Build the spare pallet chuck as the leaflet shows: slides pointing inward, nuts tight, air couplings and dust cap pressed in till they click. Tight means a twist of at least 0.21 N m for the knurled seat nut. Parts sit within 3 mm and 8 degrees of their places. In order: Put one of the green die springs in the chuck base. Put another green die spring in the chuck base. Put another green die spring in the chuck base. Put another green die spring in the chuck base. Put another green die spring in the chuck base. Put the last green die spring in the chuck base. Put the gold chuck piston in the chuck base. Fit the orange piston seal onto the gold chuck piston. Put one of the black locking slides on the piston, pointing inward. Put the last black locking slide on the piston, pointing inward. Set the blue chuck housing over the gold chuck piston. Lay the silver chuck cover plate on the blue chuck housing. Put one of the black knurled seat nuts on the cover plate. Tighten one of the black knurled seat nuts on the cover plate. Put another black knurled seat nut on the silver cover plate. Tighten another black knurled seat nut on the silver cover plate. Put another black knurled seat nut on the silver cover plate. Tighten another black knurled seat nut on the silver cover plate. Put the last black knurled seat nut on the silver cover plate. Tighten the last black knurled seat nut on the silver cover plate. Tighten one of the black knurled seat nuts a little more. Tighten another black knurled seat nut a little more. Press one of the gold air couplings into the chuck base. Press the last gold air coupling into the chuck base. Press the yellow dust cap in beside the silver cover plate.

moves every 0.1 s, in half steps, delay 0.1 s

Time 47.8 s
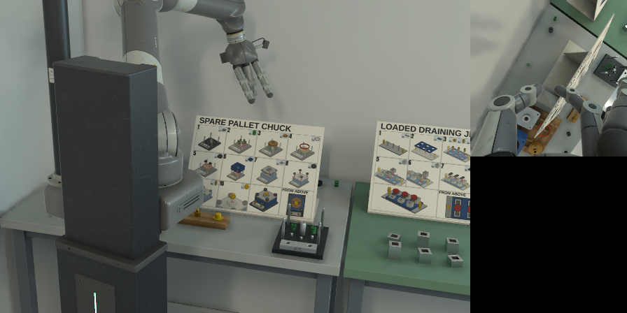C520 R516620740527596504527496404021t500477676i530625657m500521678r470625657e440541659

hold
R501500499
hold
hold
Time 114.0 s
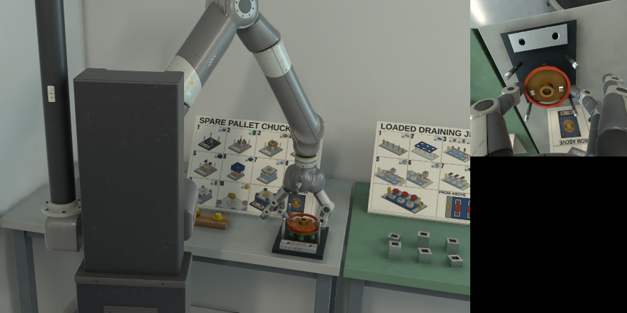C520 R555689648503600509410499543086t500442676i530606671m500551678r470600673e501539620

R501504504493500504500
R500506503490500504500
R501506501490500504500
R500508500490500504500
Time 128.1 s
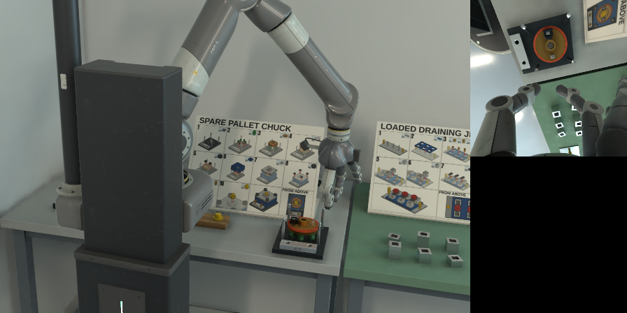C520 R575667637501600503551497586028t500473676i530625657m500525678r470624657e504530625

B517499460
R499500501 B511500475
B504500490
R499498501
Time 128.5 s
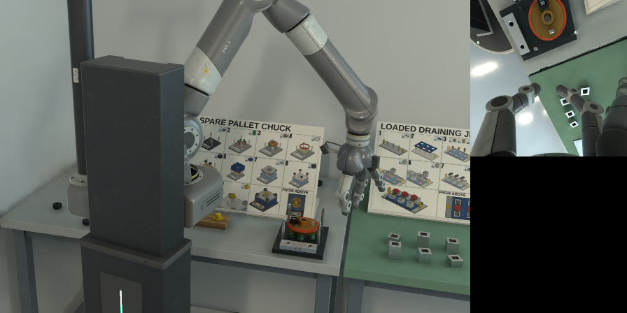C520 R585667629501600503561497579028t500473676i530625657m500525678r470624657e513530626

R499498501
hold
hold
hold
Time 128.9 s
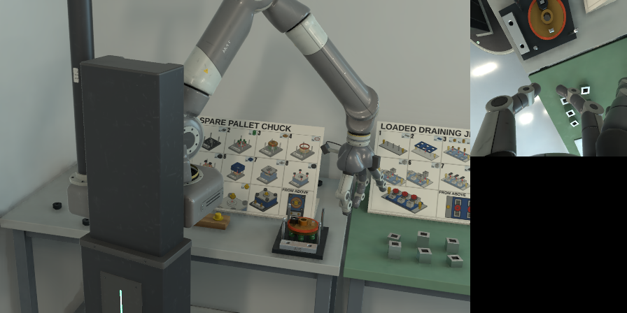C520 R585667629501600503562497579028t500473676i530625657m500525678r470624657e513530626

R499498501
R490496507500498500500t500498500m500502500
R477492516500494500500
R453482532501488499500
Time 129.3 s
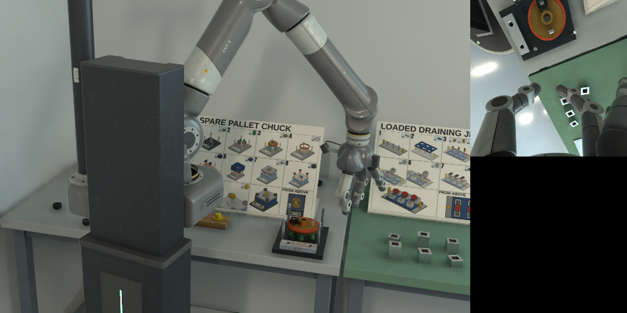C520 R584667629501600503561497579029t500473676i530625657m500525678r470624657e512529626

R433472545501484499500
R414466557500480497500
R405464565500478497500
R401462569502476496500
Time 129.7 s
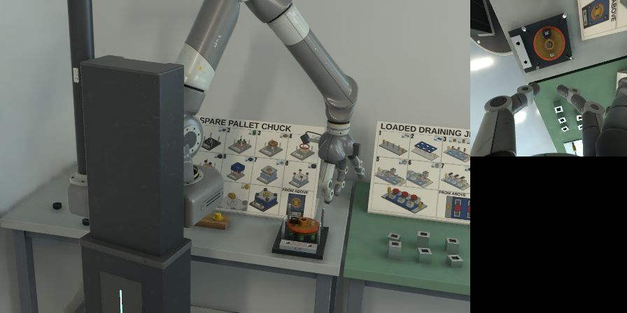C520 R571661639502600504551495586032t500471676i530625657m500526678r470624657e499523623

R401462569503476497500
R399462568501476499500
R401462569500476497500
R401462569502476496500
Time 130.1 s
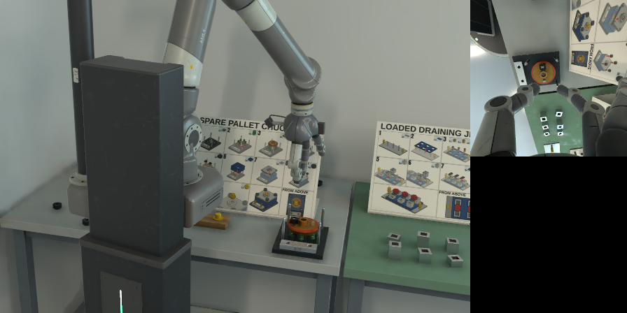C520 R549653654505600506535493593032t500471676i530625657m500526678r470624657e483516614

R401464569503476497500
R402464568501476499500
R403462569500476497500
R402462571500476497500
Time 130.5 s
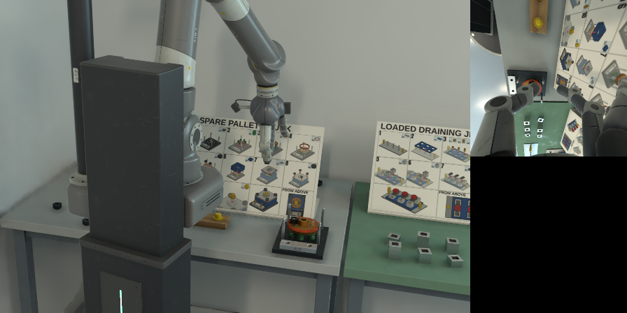C520 R527645670507599508517491598032t500471676i530625657m500526678r470624657e474514604

R401464569500476497500
R400468572502476496500
R400474575502478496500
R402484576500478497500
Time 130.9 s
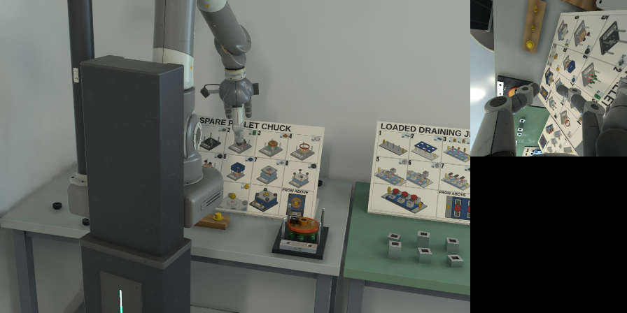C520 R508637684510599509500491600032t500471676i530625657m500526678r470624657e470514602

R406494578501480499500
R407506579503482497500
R409516581502482496500
R413530585502482496500
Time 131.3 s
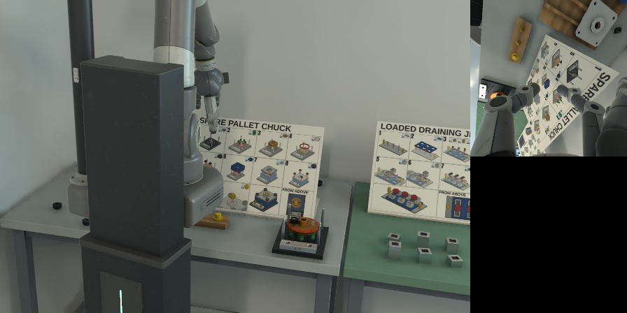C520 R485635703512599511483491598032t500471676i530625657m500526678r470624657e469515612

R420542587502484496500
R428554587503484497500
R437564588503484497500
R444572587503486497500e469548599
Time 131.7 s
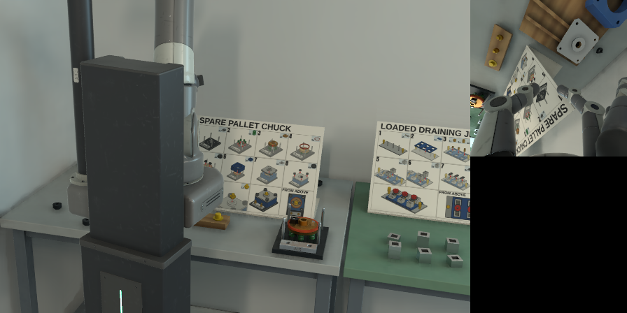C520 R467643722514598513470492595032t500471676i530625657m500526678r470624657e466520632

R452576587504486496500
R458580587503486494500
R463582588503486494500
R468586589504486496500
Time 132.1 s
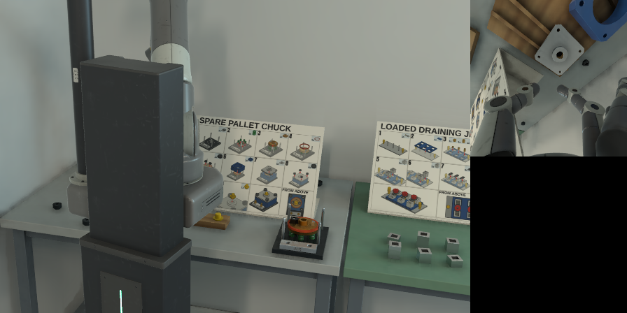C520 R455660742516598514460493591032t500471676i530625657m500526678r470624657e459533654

R472584591504486496500
R475584591503484494500
R476584590502484496500
R479576581502484496500
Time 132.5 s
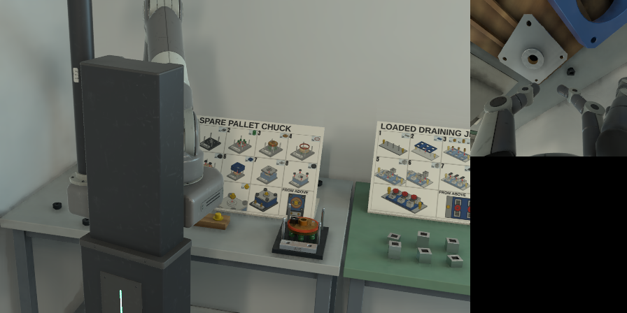C520 R449676759518597516452494587032t500471676i530625657m500526678r470624657e454552673

R485564570503488497500
R491544549504492499500
R497526530501494499500
R501510516
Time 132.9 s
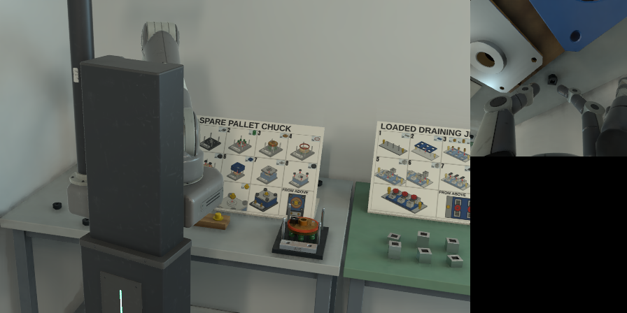C520 R444693776519597517443496582032t500471676i530625657m500526678r470624657e451571684

R503504506503498500500
hold
hold
hold
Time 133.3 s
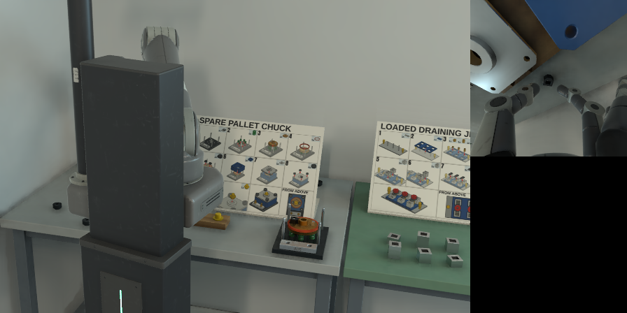C520 R444694778519597518442496581032t500471676i530625657m500526678r470624657e451574685

hold
R503498500
hold
hold
hold
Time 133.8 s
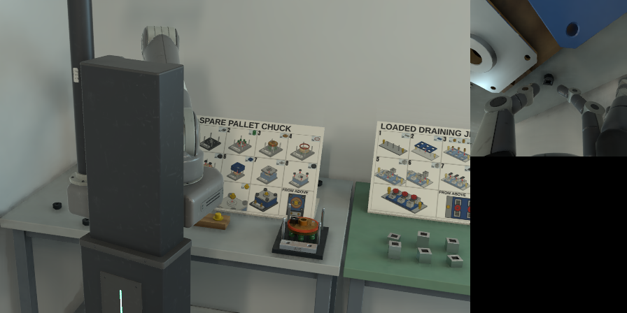C520 R444694778519596519442496581032t500471676i530625657m500526678r470624657e451573685

R501512501500496500500
R501524504500494500500
R501528504500496500500
R500524500
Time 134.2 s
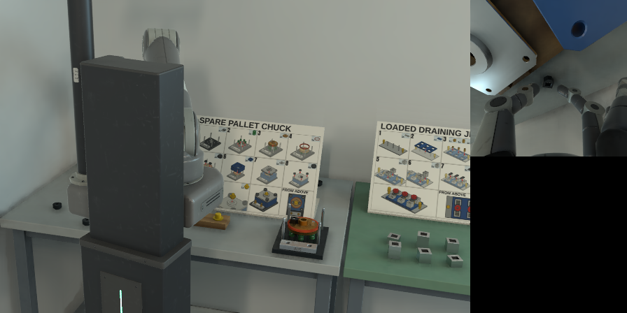C520 R444697779518597519439496579032t500471676i530625657m500526678r470624657e451575686

R500512500
hold
hold
hold
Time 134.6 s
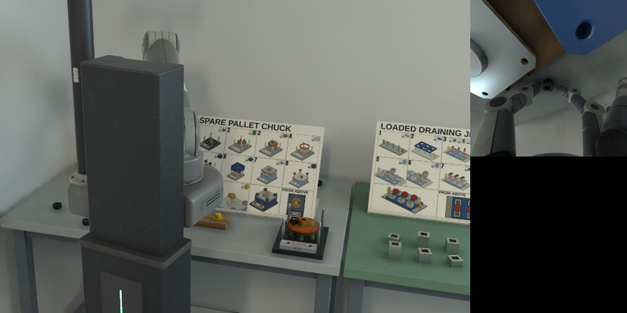C520 R444699779519596519439496579032t500471676i530625657m500526678r470624657e451577686

R499508499
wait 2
Rt500505500m500494500
hold
Rm500494500
Rt500505500m500494500
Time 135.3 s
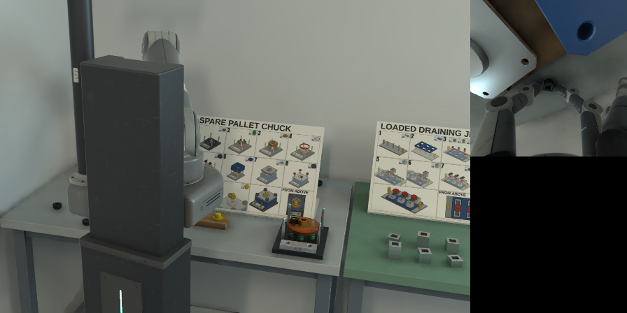C520 R445699779519596519439496579027t500473676i530625657m500523679r470624657e451577686

Rt500505500m500494500
Rm500494499
Rt500501500m500497499
Rt500504499i500495504m500493497r500496504
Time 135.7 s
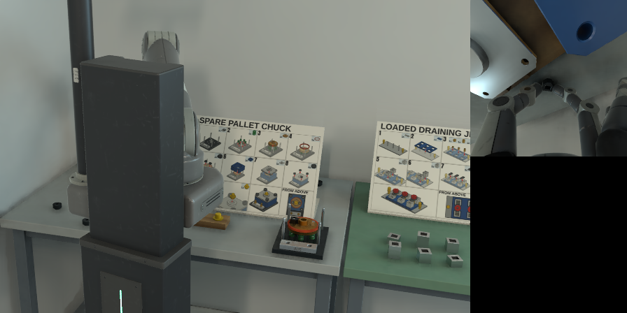C520 R445699779519596519439496579019t500475676i530625657m500518679r470624657e451577686

R499500501i500493506r500493505
R500490500t500505499i500493506r500493506
R503474492i500492506m500495499r500492506
R508456473500502503500t500504499i500492506m500496499r500494505
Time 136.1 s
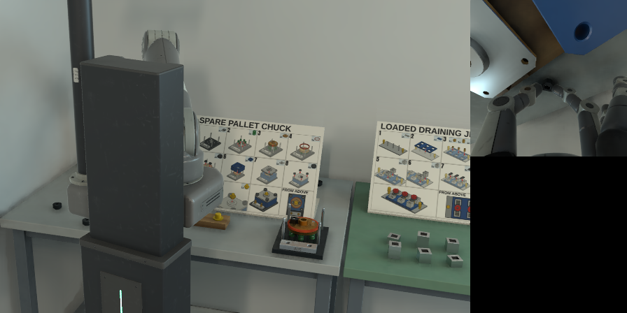C520 R444698779518596519439496579016t500477676i530618662m500516677r470618662e451576686

R514446450499504501500m500497499r500493505
R522444426497506500500t500502500i500495503
R524444408497506500500t500504500i500512490m500498501r500512491
R526446398496506498500t500503501
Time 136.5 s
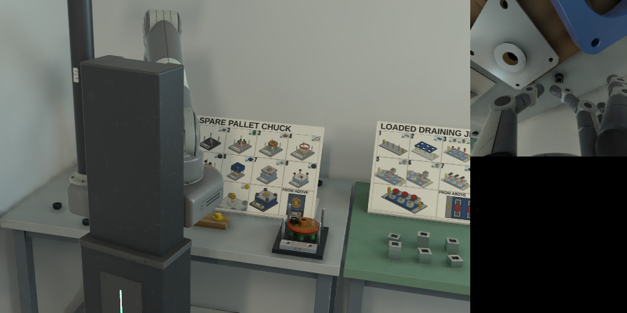C520 R448686766518597518442496581008t500480675i530611668m500512676r470611667e453561679

R523448392t500504501m500498502
R521452389494500497500t500504501i500505496m500496501
R517464414494498497500t500505500m500496500
R509484462t500506500
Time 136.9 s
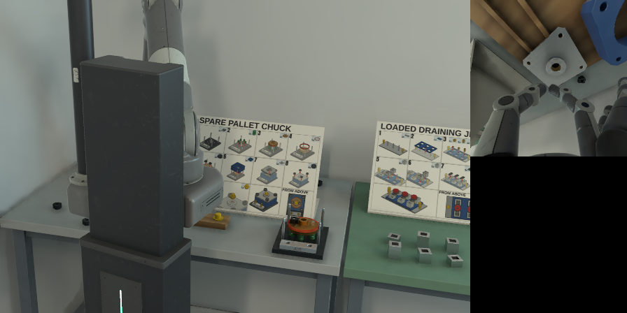C520 R452675743519597517442497582002t500484676i530625657m500509678r470623659e455541664

Rt500506500
Rt500502499m500497499
Rt500503498i500496504m500494498r500499500
R500500500500500500500t500503498i500493506r500498501
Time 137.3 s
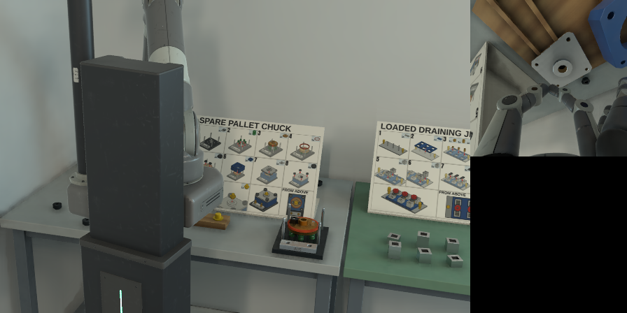C520 R453674740520597515442499582000t500488676i530625657m500508678r470623659e455539661

R498504510t500500499i500495504m500498498r500500499
R497508524500502503500t500492500i500499500m500509500r500505496
R495518551495502510500t500486500i500505496m500517500r500505496
R491530576492502515500t500486500i500506495m500517500r500505496
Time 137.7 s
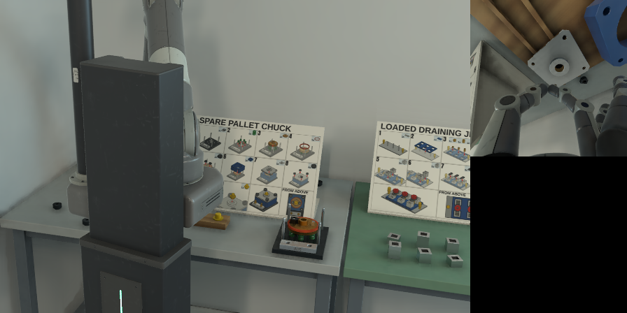C520 R452676744518597515443498582003t500485676i530620661m500510678r470619662e455540662

R486544594491500517500m500512500r500505496
R481554601489496518500
R480556597491494519500i500502498
R482552584492494518500r500503497
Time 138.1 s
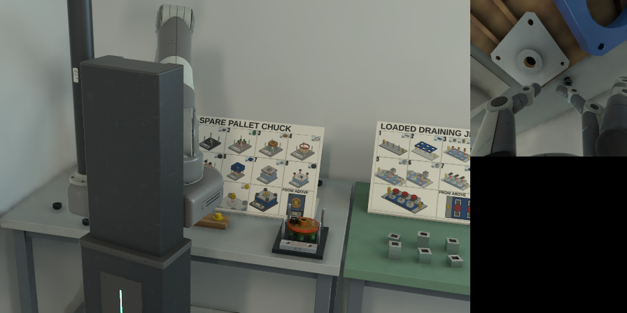C520 R449686764506600506442498582029t500473676i530622659m500525678r470622659e462558678

R486540562497496514500
R490526539500498508500
R493512520
R498504507
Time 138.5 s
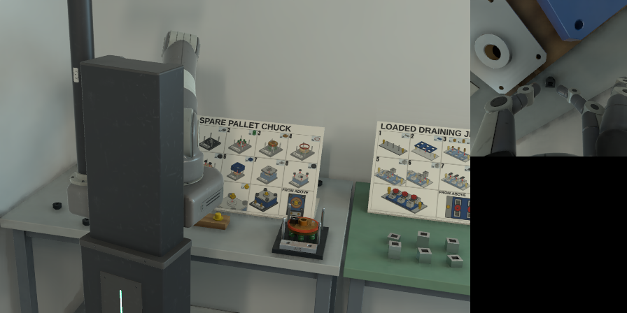C520 R446693776498600503441497580030t500472676i530623659m500525678r470622659e465578688

hold
R500500500
hold
hold
hold
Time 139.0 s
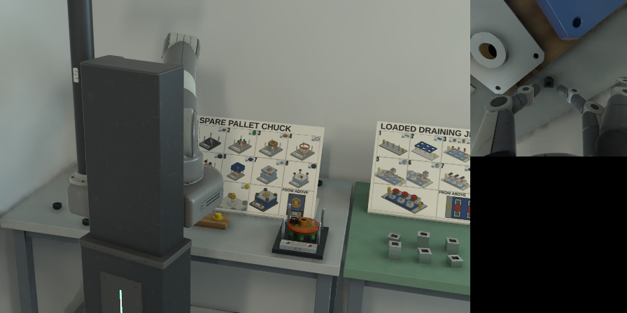C520 R446694777497600503441496580030t500472676i530623659m500525678r470622659e465579689

R497500500
hold
hold
hold
R501510501500498500500
